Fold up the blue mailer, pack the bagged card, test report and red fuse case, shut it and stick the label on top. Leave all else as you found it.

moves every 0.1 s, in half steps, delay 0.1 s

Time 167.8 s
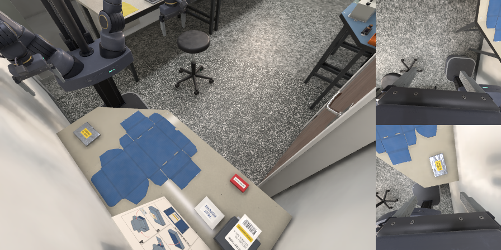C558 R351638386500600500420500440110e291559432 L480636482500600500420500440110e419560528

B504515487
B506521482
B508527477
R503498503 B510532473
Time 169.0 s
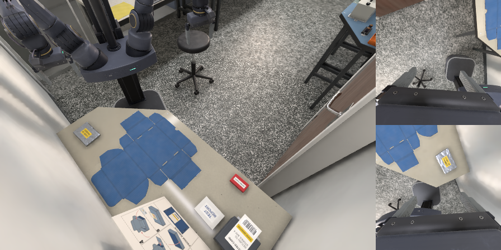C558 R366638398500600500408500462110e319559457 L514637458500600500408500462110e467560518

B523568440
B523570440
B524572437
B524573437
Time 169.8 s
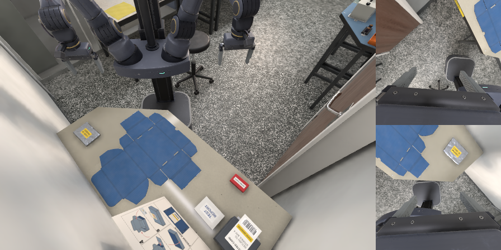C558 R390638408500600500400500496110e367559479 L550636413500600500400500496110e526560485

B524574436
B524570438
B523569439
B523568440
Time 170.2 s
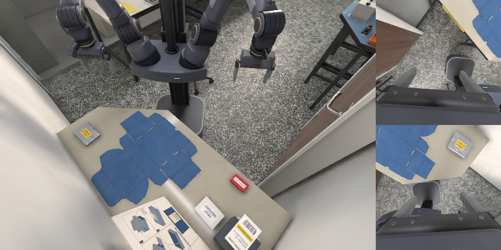C558 R405638409500600500401500517110e400559484 L562636381500600500401500517110e556560454

B520564445
B520561447
B519558449
B517553454
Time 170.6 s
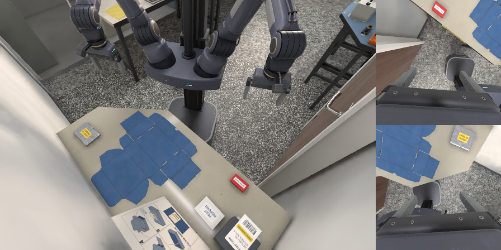C558 R415638409500600500405500530110e418559484 L567636359500600500405500531110e569560435

B515550457
B514545461
B512539466
B510534470
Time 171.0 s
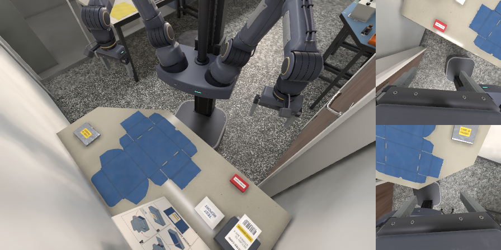C558 R425638406500600500410500543110e439559480 L569636336500600500410500543110e582560409

B508529475
B507524480
B505518485
B503512490
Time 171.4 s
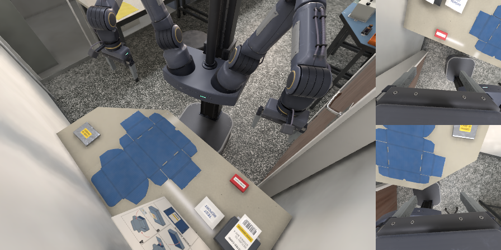C558 R430638405500600500413500549110e448559478 L568636325500600500413500549110e586560399

B502506494
hold
hold
hold
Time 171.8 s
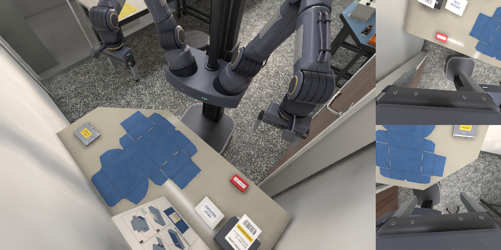C558 R430638404500600500414500550110e449559478 L568636323500600500414500551110e587560397

hold
R510536499500506500460 L468526509500504500460
R517572498500512500460 L432554516500508500460
R521594497500514500460 L412568520500512500460
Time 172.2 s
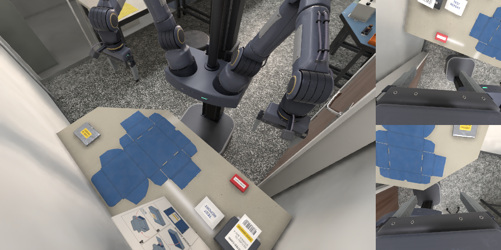C558 R431642404500600501415500553110e448559475 L563640324500600500415500552110e586560395

R521592497500514500500 L415566521500510500500
R524594500500516500460 L413568522498510501500
R523592499498516501460 L415568521498510501460
R523590499497514500460 L416566522500512500460
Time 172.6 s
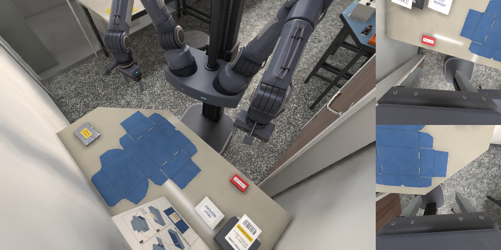C558 R435659403500600501420499560079e446559469 L548652327500600500418500557080e583561389

R524590498497514500460 L413566522500512500460
R521590497500514500460 L415566521498510501460
R521586497500514500464 L413568522500510503463
R514554498 L416566519501510502500
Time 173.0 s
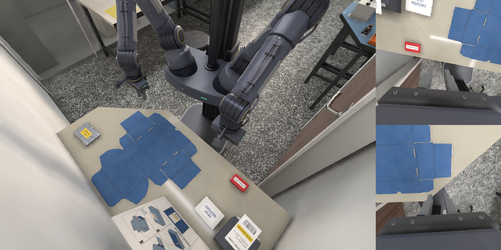C558 R440678403500600500427500568021e443562456 L530666331501600500423500564023e575565379

R505518503498504501500 L416564519500510500500
L415566521498510501500
L420562521498510501500
R500498500 L449540515
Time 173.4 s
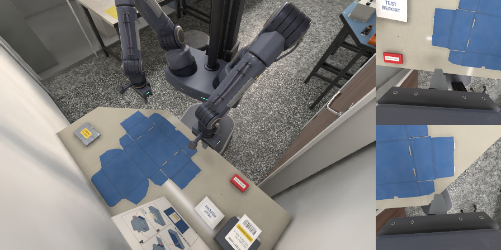C558 R441685403500600500430500571000e442564449 L513680335500600500428500569000e562570369

L481514506
hold
hold
hold
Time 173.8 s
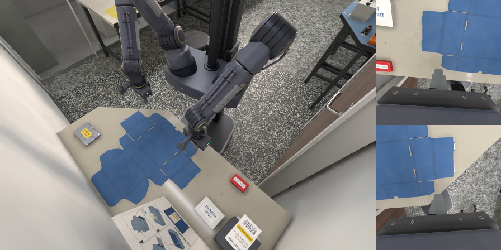C558 R441685403500600500430500571000e442564449 L506686337500600500429500571000e556573365

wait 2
L501496502
hold
L501498502500502500500
hold
